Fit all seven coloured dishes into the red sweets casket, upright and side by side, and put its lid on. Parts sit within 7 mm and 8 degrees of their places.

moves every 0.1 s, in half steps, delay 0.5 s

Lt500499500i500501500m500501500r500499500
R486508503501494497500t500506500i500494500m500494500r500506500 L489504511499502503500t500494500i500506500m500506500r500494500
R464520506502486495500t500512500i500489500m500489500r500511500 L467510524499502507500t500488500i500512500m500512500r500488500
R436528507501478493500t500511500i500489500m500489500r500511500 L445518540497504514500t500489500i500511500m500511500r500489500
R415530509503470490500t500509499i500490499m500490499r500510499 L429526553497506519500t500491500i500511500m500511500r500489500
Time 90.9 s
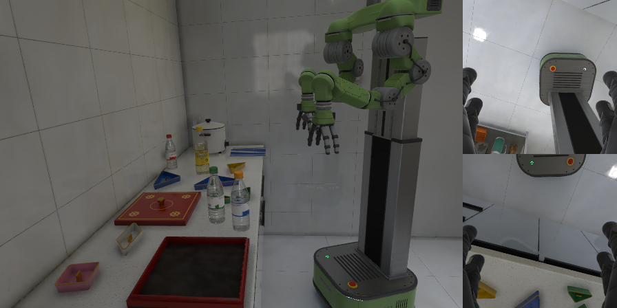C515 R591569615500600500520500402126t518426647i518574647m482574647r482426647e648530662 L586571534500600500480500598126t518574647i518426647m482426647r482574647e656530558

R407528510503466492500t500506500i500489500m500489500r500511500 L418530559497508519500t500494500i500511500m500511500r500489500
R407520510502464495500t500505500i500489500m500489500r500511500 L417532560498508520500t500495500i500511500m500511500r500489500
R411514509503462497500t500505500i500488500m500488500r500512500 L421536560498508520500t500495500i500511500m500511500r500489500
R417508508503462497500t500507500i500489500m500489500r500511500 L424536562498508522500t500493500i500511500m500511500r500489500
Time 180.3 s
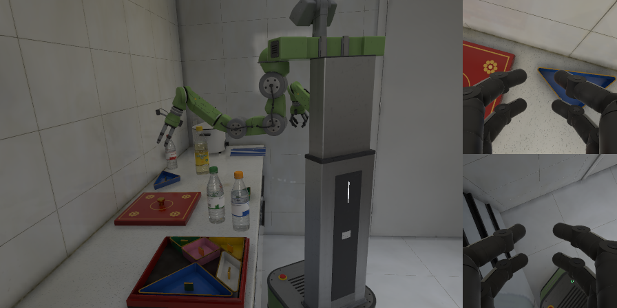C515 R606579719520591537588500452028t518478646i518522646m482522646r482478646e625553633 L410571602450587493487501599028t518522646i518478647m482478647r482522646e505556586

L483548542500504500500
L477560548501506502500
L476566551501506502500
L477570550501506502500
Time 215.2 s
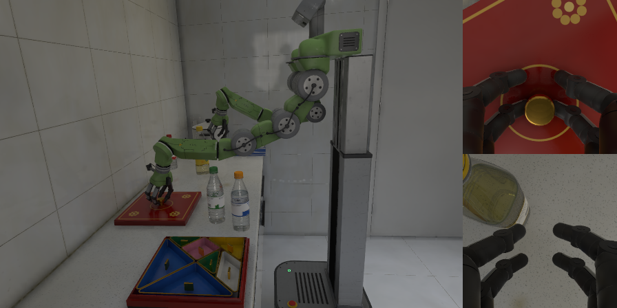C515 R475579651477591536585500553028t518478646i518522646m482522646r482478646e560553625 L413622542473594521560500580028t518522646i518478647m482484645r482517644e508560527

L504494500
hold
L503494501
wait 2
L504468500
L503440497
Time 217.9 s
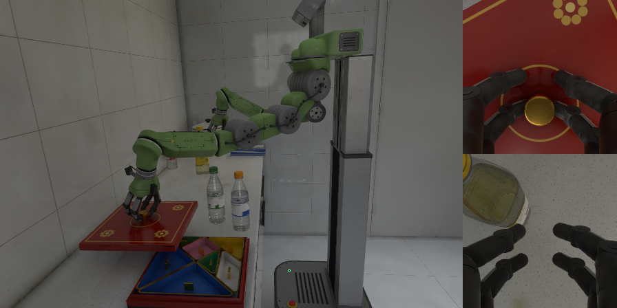C515 R475579650477591536585500553028t518478646i518522646m482522646r482478646e560553625 L420602467472594520558500581028t518522646i518478647m482484645r482517644e505545492

L590496439
L586494441
L576494447
L559494460499502498500
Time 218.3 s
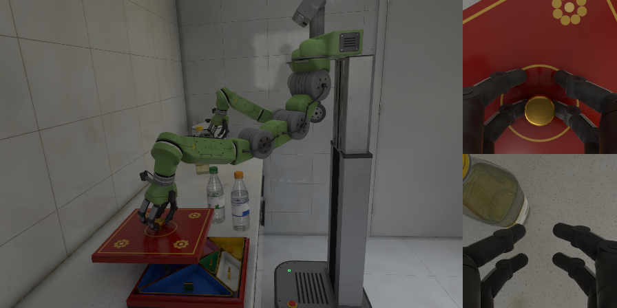C515 R475578651477591536585500553028t518478646i518522646m482522646r482478646e560553625 L437602452471594519558501582028t518522646i518478647m482484645r482517644e516552486

L543496474
L527496482
L514496492500500500500
hold
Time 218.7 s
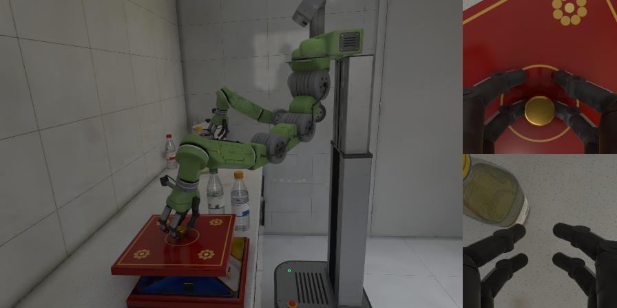C515 R475578650477591536585500553028t518478646i518522646m482522646r482478646e560553625 L456602438471594519558501582028t518522646i518478647m482484645r482517644e526556481

hold
hold
hold
hold
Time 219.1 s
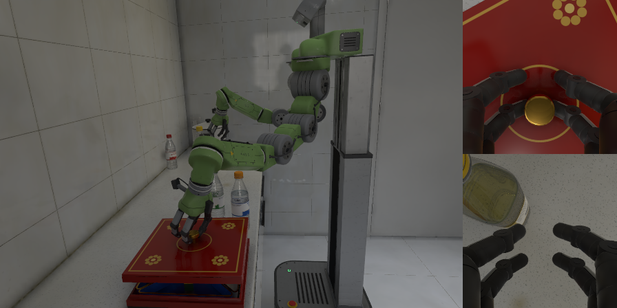C515 R475579651477591536585500553028t518478646i518522646m482522646r482478646e560553625 L463602432472594519559501581028t518522646i518478647m482484645r482517644e531556478

L502496504
hold
hold
hold
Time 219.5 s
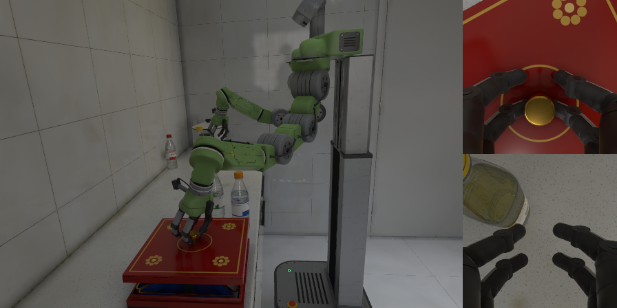C515 R475579651477591536585500553028t518478646i518522646m482522646r482478646e560553625 L463602432472594520559501581028t518522646i518478647m482484645r482517644e531556478

L503524501
L503550501498500501500
L503550503
L503532501
L503520501
L503512503
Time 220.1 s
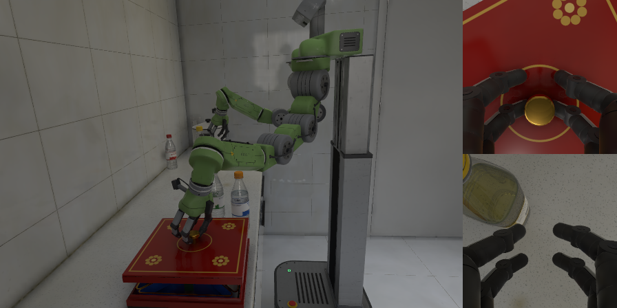C515 R475579651477591536585500553028t518478646i518522646m482522646r482478646e560553625 L463602432472594520559501581028t518522646i518478647m482484645r482517644e531556478

L503506503
L503504503
hold
hold
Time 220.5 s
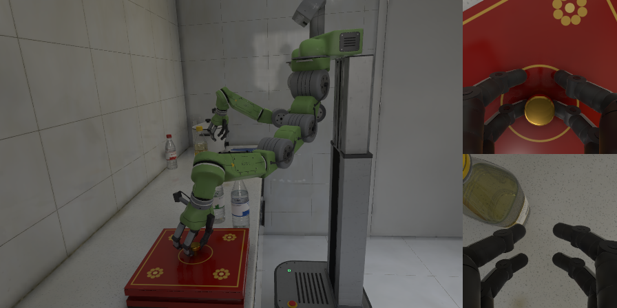C515 R475579650477591536585500553028t518478646i518522646m482522646r482478646e560553625 L463612432471594519559501581028t518522646i518478647m482484645r482517644e531560479

hold
Lm500490500r500510500
Lm500491499r500509499
Lm500492498r500508498
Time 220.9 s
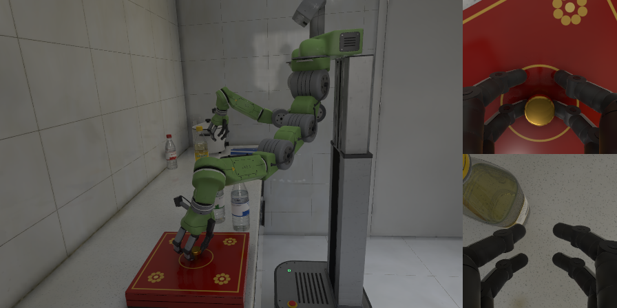C515 R475579651477591536585500553028t518478646i518522646m482522646r482478646e560553625 L463615432471594519559502581028t518522646i518478647m482484645r482517644e532561479

Lm500490500r500511500
L501500502m500495502r500507502
Lr500503503
Lm500501502
Lr500498502
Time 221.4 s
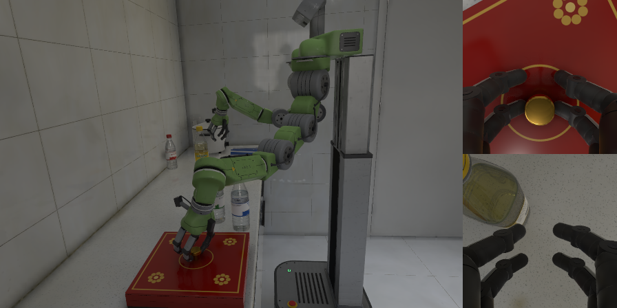C515 R475579651477591536585500553028t518478646i518522646m482522646r482478646e560553625 L463615432471594519559502581028t518522646i518478647m482477644r482523643e532561479

Lr500497503
Lr500496503
hold
Lr500496500
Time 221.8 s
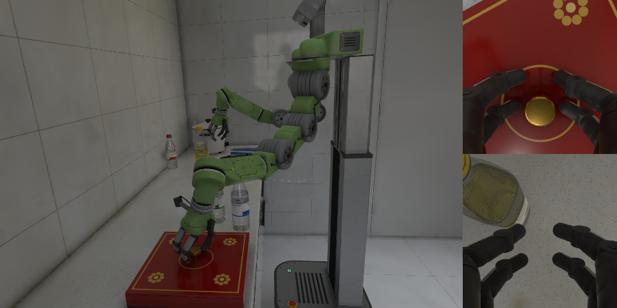C515 R475579651477591536585500553028t518478646i518522646m482522646r482478646e560553625 L463615432471594519559502581028t518522646i518478647m482471645r482531645e531561479

L501500502t500505500i500495500m500501500r500497498
L503476503t500510500i500489500m500496500r500503497
L506444504t500515500i500485500m500490500r500511498
L513416510t500516500i500483500m500485500r500516500
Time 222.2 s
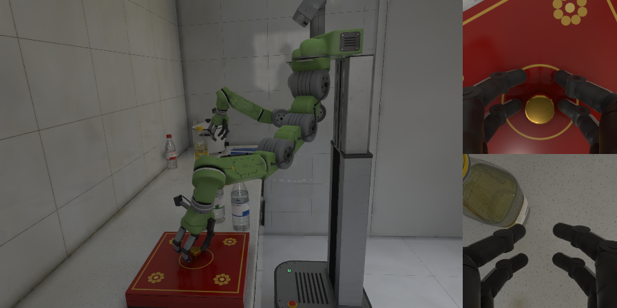C515 R475578651477591536585500553028t518478646i518522646m482522646r482478646e560553625 L463614432472594519559502581028t518522646i518478647m482472646r482529648e531560479

L524408521t500516500i500483500m500484500r500516501
L541414537e518492518
L553430550i500494500
L550448549
L542462539
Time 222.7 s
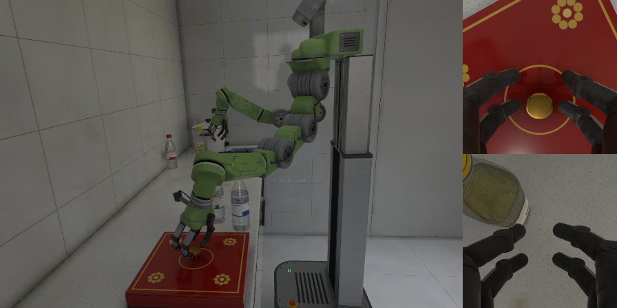C515 R474579650477591536585500553028t518478646i518522646m482522646r482478646e560553625 L463609432471594519559502581047t518532647i518469647m482469646r482531646e532559479

L524478522
hold
hold
hold
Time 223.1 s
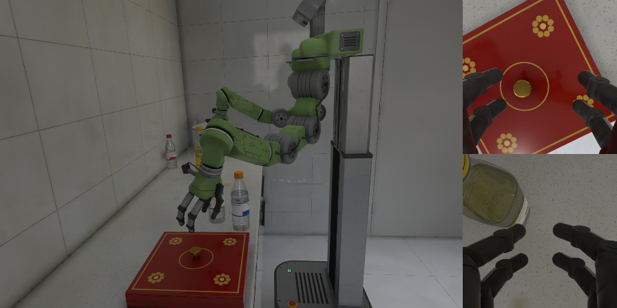C515 R475578651477591536585500553028t518478646i518522646m482522646r482478646e560553625 L471592439470594518558503581078t518547647i518453647m482454646r482547647e537557484

hold
hold
hold
L505500502
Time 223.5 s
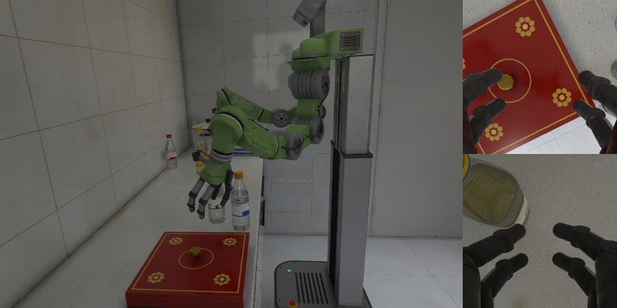C515 R475579651477591536585500553028t518478646i518522646m482522646r482478646e560553625 L477587444471594518558502581079t518548646i518453647m482453646r482547647e540556488

L503500503
hold
hold
hold
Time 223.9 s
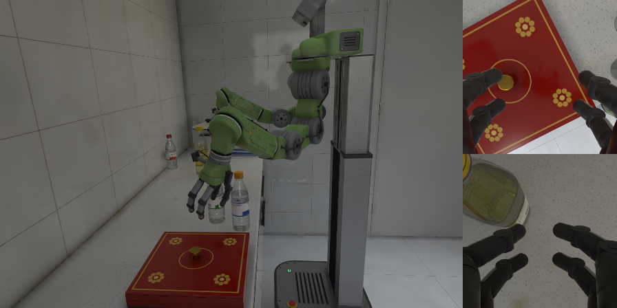C515 R475579650477591536585500553028t518478646i518522646m482522646r482478646e560553625 L476587444471594519559502581079t518548646i518453647m482453646r482547647e540556488

hold
hold
hold
hold
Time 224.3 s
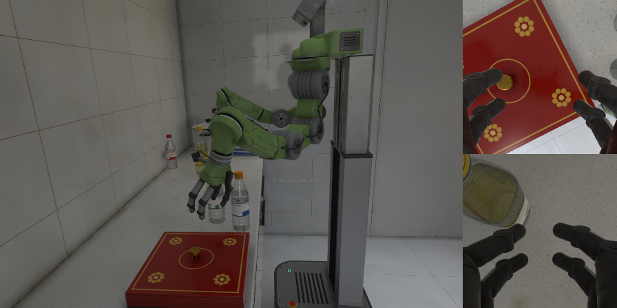C515 R475579651477591536585500553028t518478646i518522646m482522646r482478646e560553625 L477587444471594519559502581079t518548646i518453647m482453646r482547647e540556488

hold
hold
hold
hold
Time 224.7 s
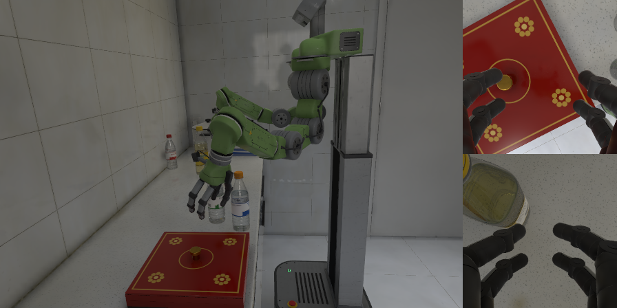C515 R475579651477591536585500553028t518478646i518522646m482522646r482478646e560553625 L477587444471594519559502581079t518548646i518453647m482453646r482547647e540556488

hold
hold
hold
hold
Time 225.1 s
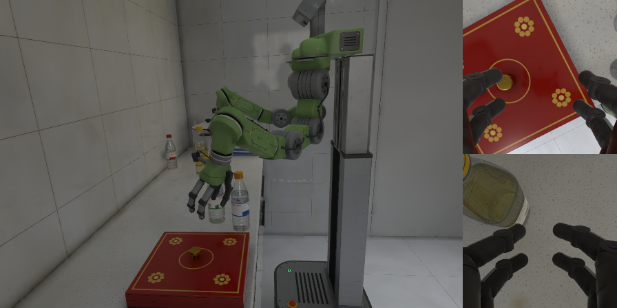C515 R475579651477591536585500553028t518478646i518522646m482522646r482478646e560553625 L477587444471594519559502581079t518548646i518453647m482453646r482547647e540556488

done
